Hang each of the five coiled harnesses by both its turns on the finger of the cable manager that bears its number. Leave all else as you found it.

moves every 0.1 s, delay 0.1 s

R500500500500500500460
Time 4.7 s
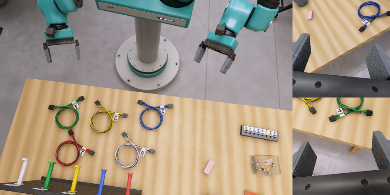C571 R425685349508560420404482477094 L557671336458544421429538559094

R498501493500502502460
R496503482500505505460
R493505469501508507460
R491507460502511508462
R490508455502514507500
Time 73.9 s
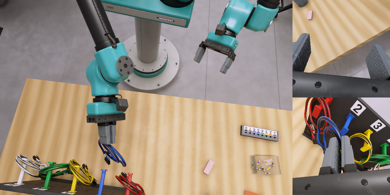C571 R475653267506528404429434476006 L557671336458544421429538559094

R494496494
hold
hold
hold
hold
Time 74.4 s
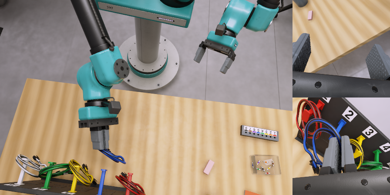C571 R472651264509524403431432477006 L557671336458544421429538559094

hold
hold
hold
R498500488
R496501476
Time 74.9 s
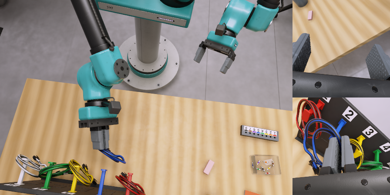C571 R472651264509524403431432477006 L557671336458544421429538559094

R495502470
R495500470
R492504475
R489508483
R488512492499499500500
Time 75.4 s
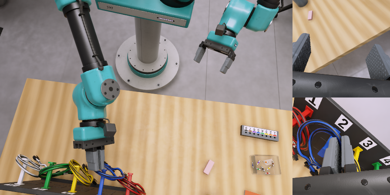C571 R469652250508524403431432477006 L557671336458544421429538559094

R489512500
R492513506
R495512508
R500511508
R503510507500501500515
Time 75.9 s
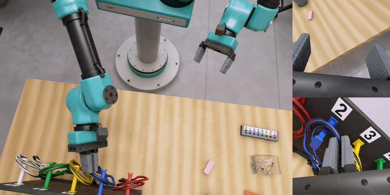C571 R464659250510523403431432477006 L557671336458544421429538559094

R503506504
hold
hold
hold
hold
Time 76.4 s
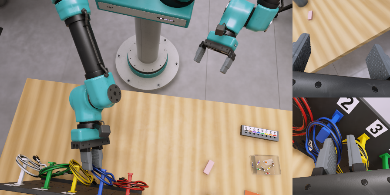C571 R465662252509523403431432477021 L557671336458544421429538559094

hold
R499501510
R499501521501500500500
R499501528
R498501531501499500540
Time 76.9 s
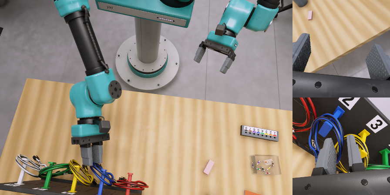C571 R464662256509523403431432477021 L557671336458544421429538559094

R497497535501499500540
R498493537502499501540
R498491539503498501540
R498490536504497501540
R499491528503498501540
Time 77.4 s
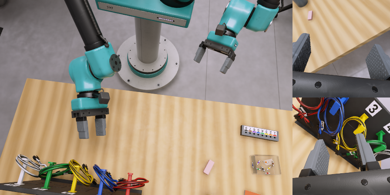C571 R463660276511526404432432474051 L557671336458544421429538559094

R500494519502499500534
R500497510
hold
hold
hold
